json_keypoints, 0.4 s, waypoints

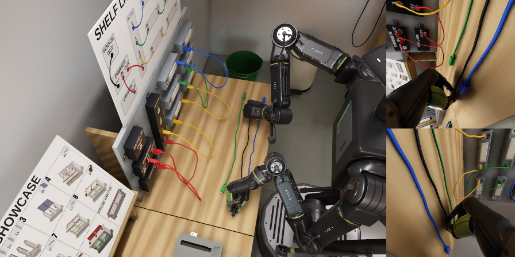R 403 -215 13, 4 -70 -71, 100 7 -1, 0, tips 15 38 124, 16 59 126, 7 44 67, -10 40 59, -21 40 53. L 389 243 14, -1 70 -71, -100 -1 1, 0, tips 15 -37 124, 16 -59 126, 7 -44 65, -9 -41 58, -21 -40 52. Base. Camera 365 675 1066, 20 -56 -80, -96 -28 -5
{"right": {"points": [397.7, -130.2, 98.4, 393.1, -215.5, 13.5, 413.0, -214.0, 13.3], "thumb": [15.3, 38.1, 123.8], "index": [15.6, 59.3, 125.8], "middle": [6.6, 44.1, 66.7], "ring": [-9.6, 40.3, 58.6], "little": [-21.1, 39.6, 53.3]}, "left": {"points": [390.4, 158.4, 99.1, 379.0, 242.7, 13.9, 399.0, 242.9, 13.7], "thumb": [15.2, -37.3, 124.0], "index": [15.7, -58.5, 125.7], "middle": [6.6, -43.9, 65.0], "ring": [-9.5, -40.8, 57.5], "little": [-21.2, -39.8, 52.4]}, "base": [0.0, 0.0, 0.000]}

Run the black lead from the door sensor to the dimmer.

{"right": {"points": [408.0, -120.1, 140.7, 407.1, -202.7, 53.2, 427.0, -201.3, 53.9], "thumb": [16.8, 54.0, 117.8], "index": [19.1, 39.7, 118.3], "middle": [6.6, 44.1, 62.8], "ring": [-10.1, 41.8, 55.9], "little": [-21.2, 41.2, 50.7]}, "left": {"points": [403.0, 156.2, 144.3, 401.9, 239.0, 56.8, 421.9, 237.9, 57.8], "thumb": [17.2, -51.2, 119.1], "index": [18.7, -42.5, 119.7], "middle": [6.6, -44.3, 63.3], "ring": [-10.5, -41.7, 55.8], "little": [-21.1, -40.6, 51.5]}}
